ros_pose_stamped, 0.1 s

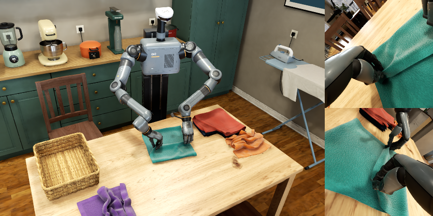R 605 -151 784, 0 0 -100, 5 100 0, 1, tips 17 35 124, 24 52 125, 6 54 127, -13 47 121. L 606 50 787, 1 0 -100, -100 0 -1, 0, tips 17 -44 122, 25 -58 122, 6 -53 127, -13 -51 121. Base. Camera 1930 -471 1915, -82 22 -53, 24 97 3
right_pose: {position: {x: 0.6055, y: -0.1511, z: 0.7843}, orientation: {x: 0.023, y: 1.000, z: -0.002, w: 0.000}}
right_gripper: {position: 0.0010}
right_thumb: {thumb_x: 0.0165, thumb_y: 0.0353, thumb_z: 0.1245}
right_index: {index_x: 0.0239, index_y: 0.0520, index_z: 0.1250}
right_middle: {middle_x: 0.0056, middle_y: 0.0536, middle_z: 0.1268}
right_ring: {ring_x: -0.0126, ring_y: 0.0473, ring_z: 0.1208}
left_pose: {position: {x: 0.6060, y: 0.0503, z: 0.7865}, orientation: {x: -0.706, y: 0.709, z: -0.004, w: 0.002}}
left_gripper: {position: 0.0000}
left_thumb: {thumb_x: 0.0173, thumb_y: -0.0439, thumb_z: 0.1224}
left_index: {index_x: 0.0246, index_y: -0.0585, index_z: 0.1223}
left_middle: {middle_x: 0.0056, middle_y: -0.0529, middle_z: 0.1268}
left_ring: {ring_x: -0.0129, ring_y: -0.0510, ring_z: 0.1213}
base: {forward: 0.0000, left: 0.0000, turn_left: 0.000}

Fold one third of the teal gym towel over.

right_pose: {position: {x: 0.6076, y: -0.1515, z: 0.7812}, orientation: {x: 0.022, y: 1.000, z: -0.003, w: 0.001}}
right_gripper: {position: 0.0000}
right_thumb: {thumb_x: 0.0211, thumb_y: 0.0720, thumb_z: 0.1067}
right_index: {index_x: 0.0221, index_y: 0.0322, index_z: 0.1156}
right_middle: {middle_x: 0.0056, middle_y: 0.0386, middle_z: 0.1187}
right_ring: {ring_x: -0.0131, ring_y: 0.0477, ring_z: 0.1205}
left_pose: {position: {x: 0.6076, y: 0.0507, z: 0.7829}, orientation: {x: -0.706, y: 0.709, z: -0.004, w: 0.002}}
left_thumb: {thumb_x: 0.0216, thumb_y: -0.0723, thumb_z: 0.1069}
left_index: {index_x: 0.0242, index_y: -0.0472, index_z: 0.1181}
left_middle: {middle_x: 0.0056, middle_y: -0.0383, middle_z: 0.1184}
left_ring: {ring_x: -0.0130, ring_y: -0.0509, ring_z: 0.1213}
base: {forward: 0.0001, left: 0.0000, turn_left: 0.000}
